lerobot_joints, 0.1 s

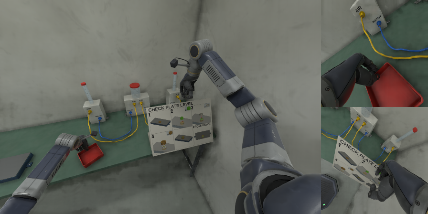R joints 41 93 -55 64 71 -111 20, 547 -302 338, -42 2 -91, 90 -4 -42, 17, tips 16 24 107, 17 69 107, 7 43 74, -10 40 66, -22 39 60. L joints 40 53 -68 64 25 -59 39, 648 293 26, 0 0 -100, -96 -28 0, 0, tips 17 -38 124, 21 -54 126, 6 -51 125, -13 -47 121, -27 -49 109. Torso joints 589. Base. Camera 117 -26 664, 76 -24 -61, -30 -95 0
{"right_j1.pos": 40.7, "right_j2.pos": 92.6, "right_j3.pos": -55.1, "right_j4.pos": 63.7, "right_j5.pos": 70.7, "right_j6.pos": -110.8, "right_j7.pos": 20.0, "right_grip.pos": 18, "right_thumb_x.pos": 16.5, "right_thumb_y.pos": 24.3, "right_thumb_z.pos": 106.6, "right_index_x.pos": 17.0, "right_index_y.pos": 69.1, "right_index_z.pos": 107.2, "right_middle_x.pos": 6.6, "right_middle_y.pos": 43.2, "right_middle_z.pos": 74.0, "right_ring_x.pos": -10.2, "right_ring_y.pos": 40.2, "right_ring_z.pos": 65.7, "right_little_x.pos": -21.7, "right_little_y.pos": 38.9, "right_little_z.pos": 59.6, "left_j1.pos": 39.9, "left_j2.pos": 53.0, "left_j3.pos": -68.5, "left_j4.pos": 63.6, "left_j5.pos": 25.5, "left_j6.pos": -59.1, "left_j7.pos": 38.8, "left_grip.pos": 0, "left_thumb_x.pos": 17.1, "left_thumb_y.pos": -37.6, "left_thumb_z.pos": 124.0, "left_index_x.pos": 21.4, "left_index_y.pos": -54.1, "left_index_z.pos": 125.8, "left_middle_x.pos": 6.1, "left_middle_y.pos": -51.1, "left_middle_z.pos": 125.0, "left_ring_x.pos": -12.7, "left_ring_y.pos": -47.2, "left_ring_z.pos": 121.5, "left_little_x.pos": -27.3, "left_little_y.pos": -49.3, "left_little_z.pos": 109.3, "t1.pos": 589.1, "forward.pos": 0.0, "left.pos": 0.0, "turn_left.pos": 0.0}

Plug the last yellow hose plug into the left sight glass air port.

{"right_j1.pos": 40.7, "right_j2.pos": 92.6, "right_j3.pos": -55.1, "right_j4.pos": 63.7, "right_j5.pos": 70.7, "right_j6.pos": -110.8, "right_j7.pos": 20.0, "right_grip.pos": 18, "right_thumb_x.pos": 16.4, "right_thumb_y.pos": 23.6, "right_thumb_z.pos": 106.8, "right_index_x.pos": 16.9, "right_index_y.pos": 69.0, "right_index_z.pos": 107.2, "right_middle_x.pos": 6.6, "right_middle_y.pos": 43.6, "right_middle_z.pos": 73.5, "right_ring_x.pos": -10.3, "right_ring_y.pos": 40.2, "right_ring_z.pos": 65.1, "right_little_x.pos": -21.4, "right_little_y.pos": 38.8, "right_little_z.pos": 59.6, "left_j1.pos": 39.9, "left_j2.pos": 53.0, "left_j3.pos": -68.5, "left_j4.pos": 63.6, "left_j5.pos": 25.5, "left_j6.pos": -59.2, "left_j7.pos": 38.7, "left_grip.pos": 5, "left_thumb_x.pos": 17.1, "left_thumb_y.pos": -35.2, "left_thumb_z.pos": 123.4, "left_index_x.pos": 21.4, "left_index_y.pos": -57.5, "left_index_z.pos": 125.3, "left_middle_x.pos": 7.1, "left_middle_y.pos": -54.5, "left_middle_z.pos": 124.5, "left_ring_x.pos": -12.6, "left_ring_y.pos": -50.7, "left_ring_z.pos": 121.0, "left_little_x.pos": -27.3, "left_little_y.pos": -53.9, "left_little_z.pos": 109.3, "t1.pos": 589.1, "forward.pos": 0.0, "left.pos": 0.1, "turn_left.pos": 0.0}
